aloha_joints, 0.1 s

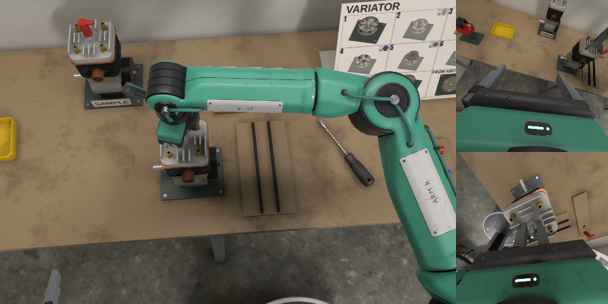R joints 109 14 -101 70 -70 91 10, 677 -32 251, -1 0 -100, 70 -71 0, 20. L joints 51 58 -6 124 -105 95 20, 547 352 362, 72 -29 -64, -38 -93 -1, 110. Torso joints 555. Base. Camera 305 87 1113, 31 -20 -93, -55 -83 -1
[0.885, 1.018, -0.107, 2.167, -1.829, 1.660, 0.354, 1.00, 1.904, 0.237, -1.762, 1.219, -1.228, 1.585, 0.175, 0.18, 0.555, 0.000, 0.000, 0.000]

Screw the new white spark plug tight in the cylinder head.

[0.886, 1.018, -0.106, 2.170, -1.828, 1.661, 0.356, 1.00, 1.931, 0.239, -1.805, 1.234, -1.195, 1.567, 0.687, 0.00, 0.555, 0.000, 0.000, 0.000]
